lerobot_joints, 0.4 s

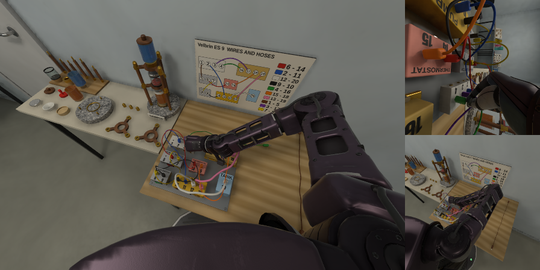R joints 77 32 -127 111 -18 -30 42, 449 12 75, 68 9 -73, -13 99 0, 0, tips 9 37 105, 15 43 105, 5 38 56, -8 34 50, -18 34 44. Torso joints 720. Base. Head -5 57. Camera 120 -8 647, 54 -4 -84, -8 -100 0
{"j1.pos": 77.4, "j2.pos": 31.8, "j3.pos": -126.9, "j4.pos": 110.7, "j5.pos": -18.0, "j6.pos": -30.1, "j7.pos": 42.1, "grip.pos": 0, "thumb_x.pos": 8.6, "thumb_y.pos": 36.9, "thumb_z.pos": 104.6, "index_x.pos": 14.9, "index_y.pos": 42.8, "index_z.pos": 105.3, "middle_x.pos": 5.2, "middle_y.pos": 37.6, "middle_z.pos": 55.5, "ring_x.pos": -8.1, "ring_y.pos": 33.9, "ring_z.pos": 49.5, "little_x.pos": -18.0, "little_y.pos": 33.7, "little_z.pos": 44.5, "t1.pos": 719.7, "forward.pos": 0.0, "left.pos": 0.0, "turn_left.pos": 0.0, "pan.pos": -4.8, "tilt.pos": 57.3}

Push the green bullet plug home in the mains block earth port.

{"j1.pos": 78.8, "j2.pos": 31.8, "j3.pos": -127.4, "j4.pos": 112.0, "j5.pos": -16.6, "j6.pos": -30.9, "j7.pos": 41.6, "grip.pos": 14, "thumb_x.pos": 13.8, "thumb_y.pos": 23.0, "thumb_z.pos": 104.5, "index_x.pos": 12.2, "index_y.pos": 57.3, "index_z.pos": 104.6, "middle_x.pos": 5.3, "middle_y.pos": 37.1, "middle_z.pos": 61.5, "ring_x.pos": -8.1, "ring_y.pos": 33.8, "ring_z.pos": 54.5, "little_x.pos": -17.9, "little_y.pos": 32.8, "little_z.pos": 48.5, "t1.pos": 720.1, "forward.pos": 0.0, "left.pos": 0.0, "turn_left.pos": 0.0, "pan.pos": -4.9, "tilt.pos": 57.2}
